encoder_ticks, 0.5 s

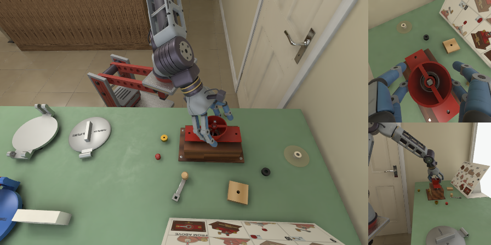R joints 52 14 110 43 37 13, 749 -393 137, 58 -7 -82, -11 -99 0, 94, tips 19 -55 147, 18 55 147, -18 39 148, -18 -38 148. Torso joints 300. Camera 808 -699 593, -29 50 -81, 89 45 -4
2642,2211,3302,2538,2471,2201,94,19,-55,147,18,55,147,-18,39,148,-18,-38,148,300

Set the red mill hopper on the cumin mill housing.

2642,2215,3305,2545,2466,2192,108,19,-64,148,18,64,148,-18,49,151,-18,-49,151,300
